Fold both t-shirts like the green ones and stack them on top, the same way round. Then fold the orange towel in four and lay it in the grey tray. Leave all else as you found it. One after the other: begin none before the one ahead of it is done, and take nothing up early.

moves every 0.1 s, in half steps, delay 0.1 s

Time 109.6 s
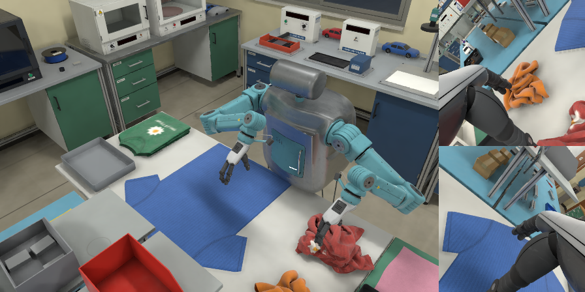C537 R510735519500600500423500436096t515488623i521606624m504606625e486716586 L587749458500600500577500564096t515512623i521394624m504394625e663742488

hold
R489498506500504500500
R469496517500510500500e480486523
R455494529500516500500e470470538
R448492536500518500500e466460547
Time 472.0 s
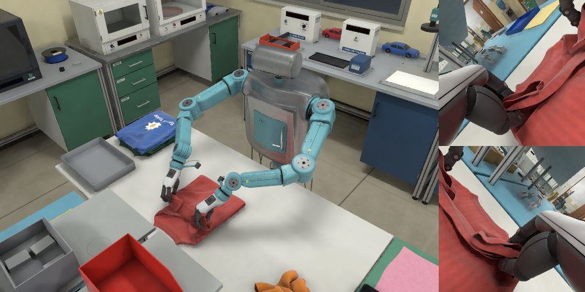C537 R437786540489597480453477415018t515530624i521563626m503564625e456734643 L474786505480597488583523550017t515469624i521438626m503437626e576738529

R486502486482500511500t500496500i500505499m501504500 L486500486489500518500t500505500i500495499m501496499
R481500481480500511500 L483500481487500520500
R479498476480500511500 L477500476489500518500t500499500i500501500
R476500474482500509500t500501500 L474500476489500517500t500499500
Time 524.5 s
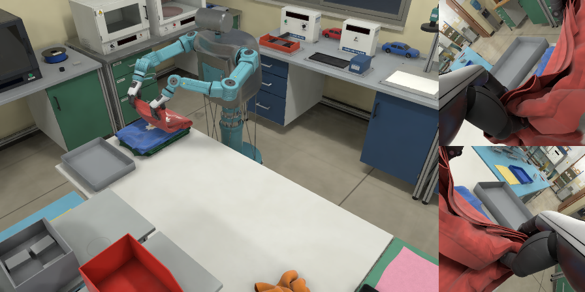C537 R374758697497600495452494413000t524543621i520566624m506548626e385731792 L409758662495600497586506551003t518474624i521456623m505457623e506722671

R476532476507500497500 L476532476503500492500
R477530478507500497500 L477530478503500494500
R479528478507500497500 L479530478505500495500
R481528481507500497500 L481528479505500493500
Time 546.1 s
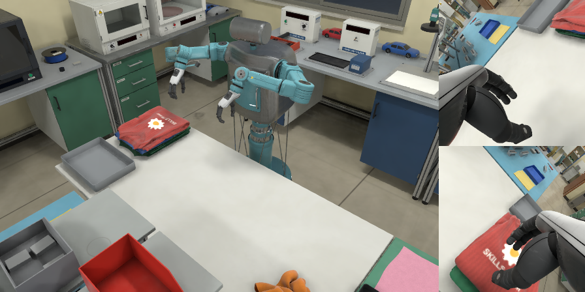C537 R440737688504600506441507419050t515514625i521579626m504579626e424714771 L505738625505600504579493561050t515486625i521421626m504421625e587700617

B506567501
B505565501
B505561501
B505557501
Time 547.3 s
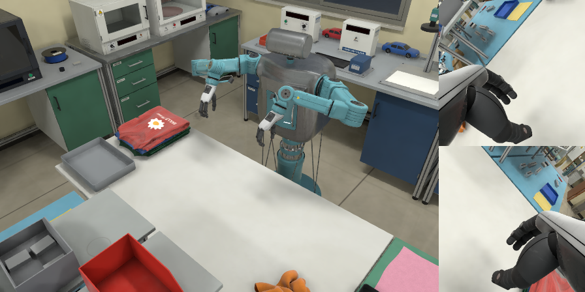C537 R481737641504600506442507419050t515514625i521579626m504579626e466714722 L546738579505600504578493562050t515486625i521421626m504421625e631700569

B503508500
B506516500
B509524500
B512532500
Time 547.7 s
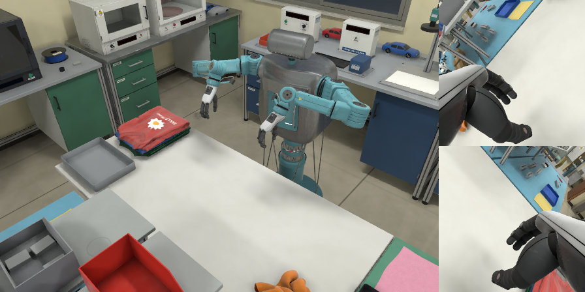C537 R483737637504600505442507419050t515514625i521579626m504579626e468714718 L548737575505600504578494562050t515486625i521421626m504421625e632700565

B514538500
B516544500
B519549500
B521554500
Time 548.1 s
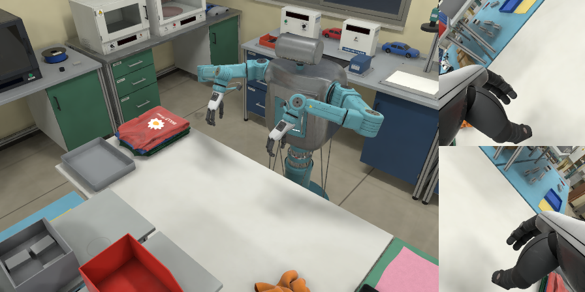C537 R491737620504600505442507419050t515514625i521579626m504579626e476714703 L556737558505600504578494562050t515486625i521421626m504421625e640700550

B522558500
B522561500
B523563499
B524565499
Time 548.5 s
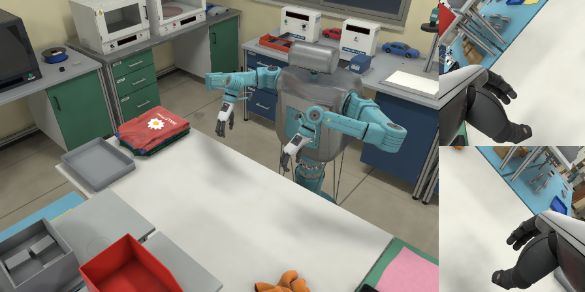C537 R503737595504600506442507419050t515514625i521579626m504579626e487714678 L568737533505600504578494562050t515486625i521421626m504421625e652700526

B525566500
B525565500
B524563500
B523561500
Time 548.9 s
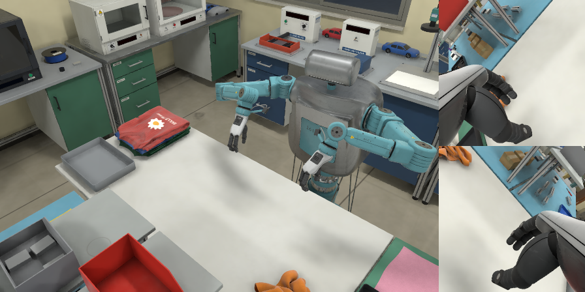C537 R517737567504600506441507419050t515514625i521579626m504579626e501714650 L581738504505600504579493562050t515486625i521421626m504421625e665700498

B522558500
B520555500
B518550500
B517544500
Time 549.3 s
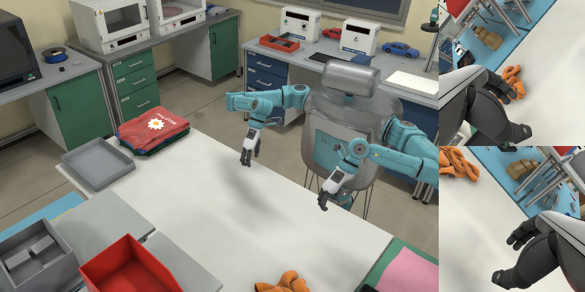C537 R528737542504600506441507419050t515514625i521579626m504579626e513714625 L593738480505600504579493562050t515486625i521421626m504421625e677700473

B515538500
B512532499
B509525499
B506517500
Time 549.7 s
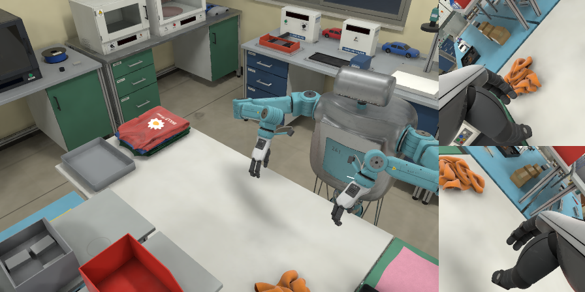C537 R535737527504600506441507419050t515514625i521579626m504579626e521714609 L600738465505600504579493561050t515486625i521421626m504421625e685700456

B504510500
hold
hold
B500501501
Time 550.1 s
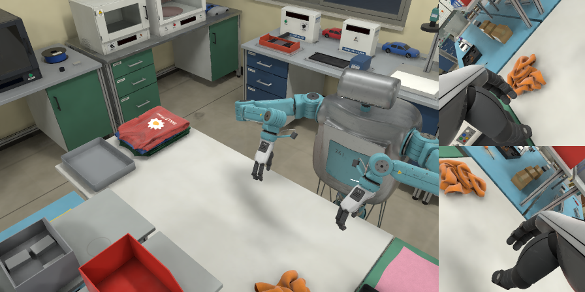C537 R537737524504600506441507419050t515514625i521579626m504579626e523714604 L602738461505600504579493561050t515486625i521421626m504421625e687700451

B501502501
B501504500
B502505499
B502505500
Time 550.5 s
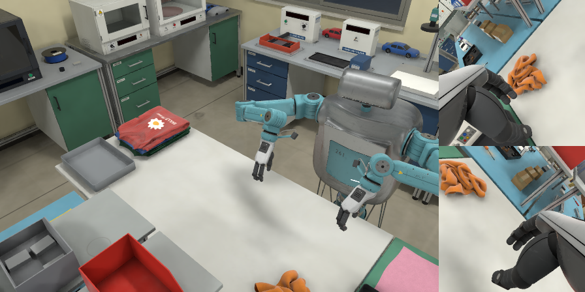C537 R538737523504600506441507419050t515514625i521579626m504579626e523714603 L602738460505600504579493561050t515486625i521421626m504421625e687700450

B502505500
B502506500
B503507500
B503508500
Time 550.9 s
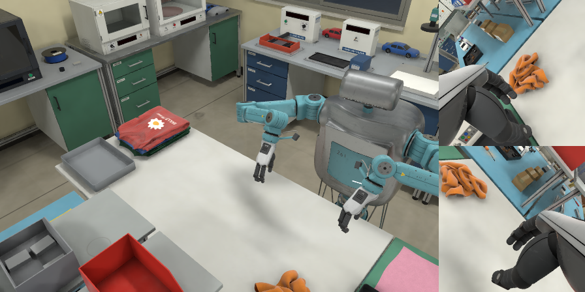C537 R539737520504600506441507419050t515514625i521579626m504579626e524714601 L603737458505600504579494561050t515486625i521421626m504421625e688700448

B503509500
B503509500
B503509500
B504509500
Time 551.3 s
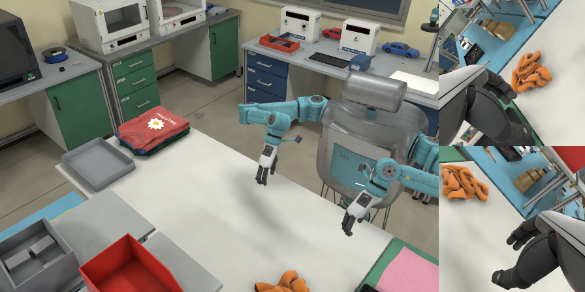C537 R541737517504600506441507419050t515514625i521579626m504579626e526714597 L605737454505600504579494561050t515486625i521421626m504421625e690700444

B504509500
B504510500
B503510500
B503510500
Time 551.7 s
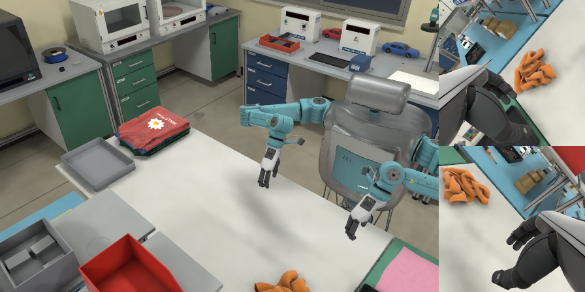C537 R542737512504600506441507419050t515514625i521579626m504579626e528714593 L607738450505600504579493561050t515486625i521421626m504421625e692700440

B504510500
B504510500
B504509500
B503509500
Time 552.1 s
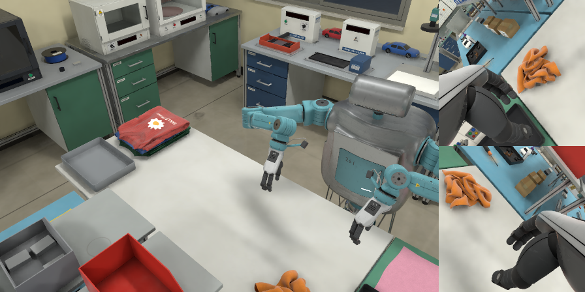C537 R544737508504600506441507419050t515514625i521579626m504579626e530714589 L609738446505600504579493561050t515486625i521421626m504421625e694700436

B503509500
B503509500
B503508500
B503508500
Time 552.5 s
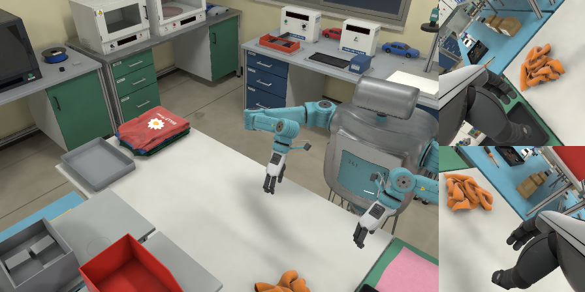C537 R546737504504600506441507419050t515514625i521579626m504579626e532714585 L611738442505600504579494561050t515486625i521421626m504421625e696700432

B503507500
B503506500
B502506500
B502505500
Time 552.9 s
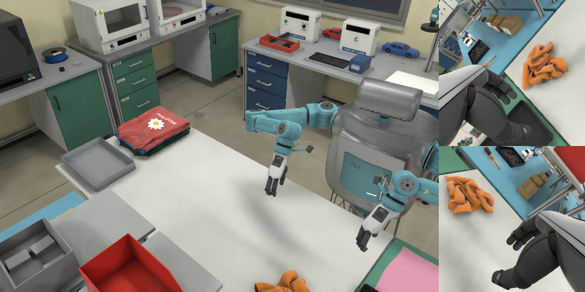C537 R548737502504600506441507419050t515514625i521579626m504579626e533714582 L612738439505600504579493561050t515486625i521421626m504421625e697700429

B501504500
B501503500
B501503500
hold
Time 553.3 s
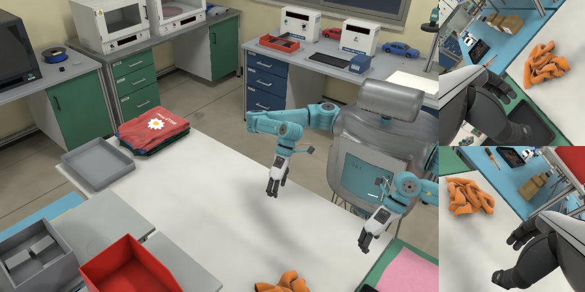C537 R548737500504600506441507419050t515514625i521579626m504579626e534714580 L613737438505600504579494561050t515486625i521421626m504421625e698700427

hold
hold
hold
hold
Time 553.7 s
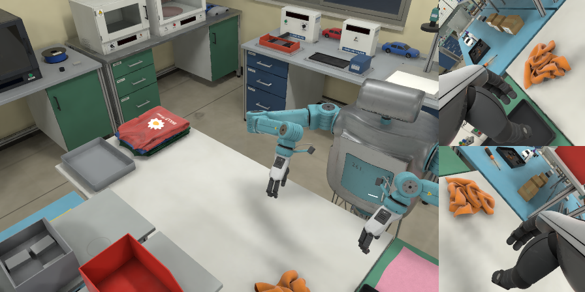C537 R549737500504600506441507419050t515514625i521579626m504579626e535714580 L613738437505600504579493561050t515486625i521421626m504421625e699700427

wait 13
R507512481t500503500i500498500m500498500 L488512484500504500500t500498500i500501500m500501500
R517524460498502502500t500507500i500494500m500494500 L477524468500510502500t500494500i500505500m500505500
R521536443 L466534458499512504500
R523542435498502502500t500505500i500494500m500494500 L461540453497514504500t500494500i500506500m500505500
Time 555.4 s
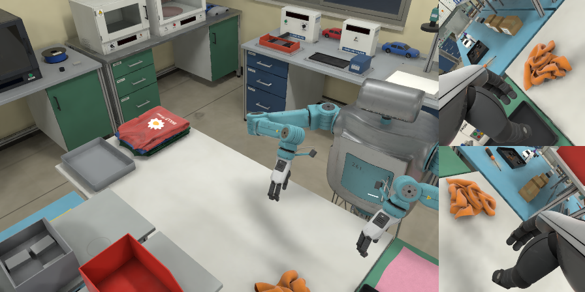C537 R550740496503600505441506420045t515517625i521577626m504577626e535715576 L611740434505600504581494559047t515484625i521422626m504422625e698702427

R523548431495502503500t500504499i500496499m500498499 L457546451497516504500t500498499i500502499m501500500
R524554429495502503500t501512498i500491498m500496499 L453552450497518506500t500491498i500507498m500503499
R524560427495502503500t500501500i500500499m500499500 L449560449497520506500t500498500i500502500m500502500
R522562427495502503500i500502500 L449564451497520506500t500494499i500504500e467530501
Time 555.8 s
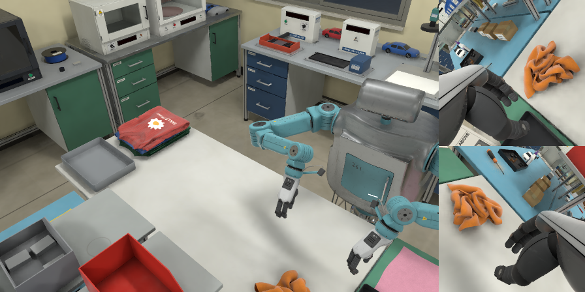C537 R555750481502600503440504420032t516524624i521569625m504572625e538720563 L602750424503600502587496549036t515478624i521428625m504426625e694708426

R518566428495502503500i500504501 L449568453497520504500t501486497i500509498m500505499e465530503
R515570430496502501500e528528450 L448570457499520504500t500502500i500499500m500501500e455534505
R512572435 L447574461500518502500
R510570439498502502500 L448572467500518502500m500498501
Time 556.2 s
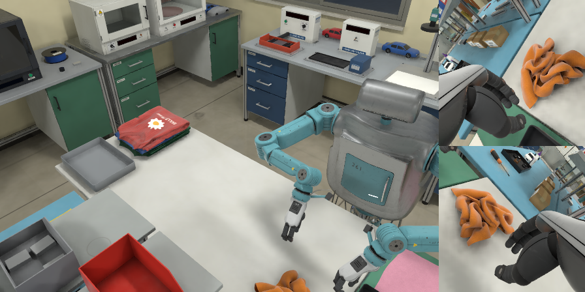C537 R559764466500600501438501421033t515523625i521571625m504571626e544727551 L591764414501600501593499536020t516468622i521435624m504431624e685715427

R509568447498502502500 L453572474500516502500
R506564452498502500500 L459568479498516502500
R502556460 L464560484498514502500
R501546468 L470548487500510502500
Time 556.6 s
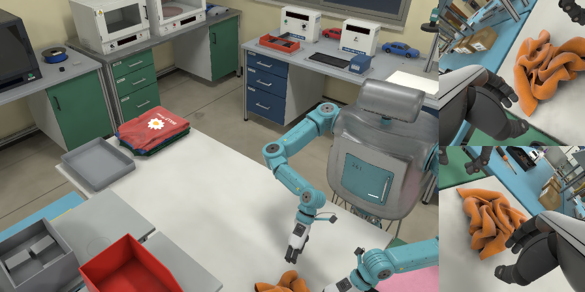C537 R561778454500600501437501422034t515522625i521571625m504571626e551733542 L581779407501600500597499524033t515477624i521429625m504429625e673724430

R499526482 L481528493500506502500
L492510499
L500500500
R500500502
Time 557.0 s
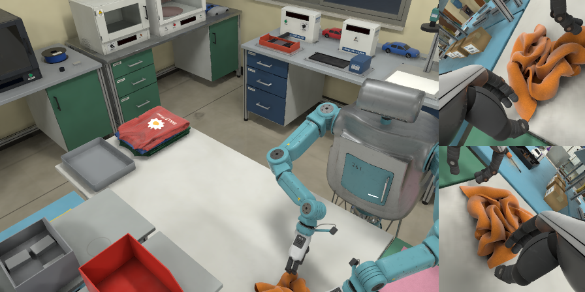C537 R561785449500600500437500422034t515522625i521571625m504571626e554736539 L577786406500600500598500519033t515477624i521429625m504429625e667728433

hold
hold
R500508500 L498508500
R500518498 L498516500
